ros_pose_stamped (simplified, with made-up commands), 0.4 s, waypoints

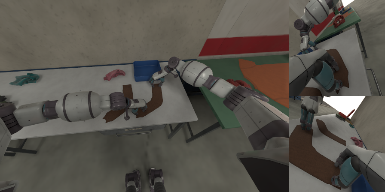R 737 -177 824, 0 1 -100, 11 99 1, 36, tips 21 30 153, 30 86 155, 6 86 155. L 487 -6 825, 1 -2 -100, -47 88 -2, 36, tips 21 -30 153, 30 -86 155, 6 -86 154. Base. Head -6 54. Camera 157 -7 1485, 58 -6 -81, -10 -100 0
right_pose: {position: {x: 0.7370, y: -0.1771, z: 0.8242}, orientation: {x: -0.055, y: -0.998, z: -0.007, w: 0.001}}
right_gripper: {position: 0.0359}
right_thumb: {thumb_x: 0.0213, thumb_y: 0.0298, thumb_z: 0.1533}
right_index: {index_x: 0.0297, index_y: 0.0861, index_z: 0.1548}
right_middle: {middle_x: 0.0060, middle_y: 0.0862, middle_z: 0.1547}
left_pose: {position: {x: 0.4872, y: -0.0062, z: 0.8252}, orientation: {x: -0.244, y: 0.970, z: -0.011, w: 0.003}}
left_gripper: {position: 0.0361}
left_thumb: {thumb_x: 0.0212, thumb_y: -0.0298, thumb_z: 0.1532}
left_index: {index_x: 0.0297, index_y: -0.0861, index_z: 0.1548}
left_middle: {middle_x: 0.0057, middle_y: -0.0864, middle_z: 0.1540}
base: {forward: 0.0000, left: 0.0000, turn_left: 0.000}
head: {pan: -0.100, tilt: 0.951}

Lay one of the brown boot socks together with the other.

right_pose: {position: {x: 0.7370, y: -0.1771, z: 0.8182}, orientation: {x: -0.055, y: -0.998, z: -0.007, w: 0.001}}
right_gripper: {position: 0.0357}
right_thumb: {thumb_x: 0.0211, thumb_y: 0.0301, thumb_z: 0.1533}
right_index: {index_x: 0.0297, index_y: 0.0863, index_z: 0.1549}
right_middle: {middle_x: 0.0060, middle_y: 0.0857, middle_z: 0.1540}
left_pose: {position: {x: 0.4872, y: -0.0062, z: 0.8192}, orientation: {x: -0.244, y: 0.970, z: -0.011, w: 0.003}}
left_gripper: {position: 0.0357}
left_thumb: {thumb_x: 0.0211, thumb_y: -0.0295, thumb_z: 0.1532}
left_index: {index_x: 0.0297, index_y: -0.0860, index_z: 0.1550}
left_middle: {middle_x: 0.0062, middle_y: -0.0860, middle_z: 0.1540}
base: {forward: 0.0000, left: -0.0001, turn_left: 0.000}
head: {pan: -0.097, tilt: 0.949}
